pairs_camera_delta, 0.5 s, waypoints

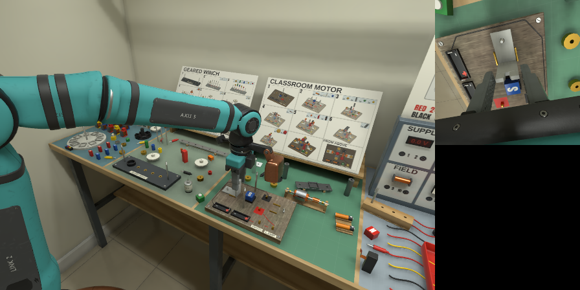R 70 125 779, -1 88 48, 50 -41 76, 39. Camera 558, 1 -87 -49

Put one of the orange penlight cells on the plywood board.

position x=+81 y=-34 z=-58 rotation rx=+0.2 ry=+0.3 rz=+0.3
